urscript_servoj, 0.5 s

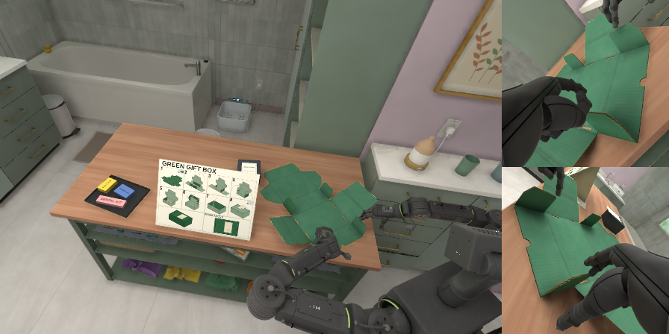R joints 79 73 -79 136 72 -51 24, 424 -158 88, 10 10 -99, 71 69 14, 72, tips 16 -2 106, 20 88 105, 5 79 106, -8 33 54, -18 32 47. L joints 105 61 -107 140 56 -50 54, 414 101 89, 11 -9 -99, -76 63 -14, 0, tips 27 -65 79, 24 -93 102, 5 -34 54, -8 -32 49, -18 -31 46. Torso joints 612. Base. Camera 10 671 1074, 64 -32 -70, -38 -92 8
servoj([1.3832, 1.2772, -1.3721, 2.3765, 1.2536, -0.8843, 0.4191]) # right
rq_move(26) # right
set_thumb([0.016, -0.002, 0.106]) # right
set_index([0.020, 0.088, 0.105]) # right
set_middle([0.005, 0.079, 0.106]) # right
set_ring([-0.008, 0.033, 0.054]) # right
set_little([-0.018, 0.032, 0.047]) # right
servoj([1.8308, 1.0592, -1.8592, 2.4511, 0.9805, -0.8779, 0.9505]) # left
rq_move(255) # left
set_thumb([0.027, -0.065, 0.079]) # left
set_index([0.024, -0.093, 0.102]) # left
set_middle([0.005, -0.034, 0.054]) # left
set_ring([-0.008, -0.032, 0.049]) # left
set_little([-0.018, -0.031, 0.046]) # left
set_torso([0.612])
set_base([0.000, 0.000, 0.0000])

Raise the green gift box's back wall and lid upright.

servoj([1.3895, 1.2346, -1.3709, 2.3147, 1.2855, -0.8822, 0.3448]) # right
rq_move(41) # right
set_thumb([0.012, 0.001, 0.104]) # right
set_index([0.020, 0.076, 0.105]) # right
set_middle([0.005, 0.077, 0.105]) # right
set_ring([-0.008, 0.033, 0.056]) # right
set_little([-0.018, 0.033, 0.050]) # right
servoj([1.8252, 1.0304, -1.8584, 2.3959, 1.0131, -0.8314, 0.8941]) # left
set_thumb([0.027, -0.066, 0.079]) # left
set_middle([0.005, -0.033, 0.054]) # left
set_base([0.000, 0.000, -0.0001])
